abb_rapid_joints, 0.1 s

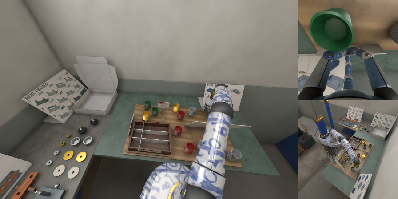R joints 24 66 -5 43 10 62 -87, 678 -281 875, 17 -1 -99, 53 84 8, 3, tips 0 -8 148, 8 4 147, -11 7 148. Torso joints 536. Base. Camera 23 157 1566, 73 6 -68, 8 -100 0
MoveAbsJ [23.9,66.4,-5.4,43.4,9.7,61.6,-86.9], vmax, fine, tool0;
g_MoveTo 3.5;
Set_thumb [0.0,-7.9,147.7];
Set_index [7.7,4.0,147.4];
Set_middle [-10.6,6.7,147.7];
Set_torso [536.4];
Set_base [0.0,0.0,0.0];

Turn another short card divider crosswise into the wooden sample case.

MoveAbsJ [23.9,66.4,-5.4,43.3,9.7,61.7,-86.9], vmax, fine, tool0;
g_MoveTo 16.2;
Set_thumb [0.0,16.1,131.7];
Set_index [-19.3,-11.0,124.4];
Set_middle [19.3,-11.3,124.7];
Set_base [0.0,0.1,0.0];
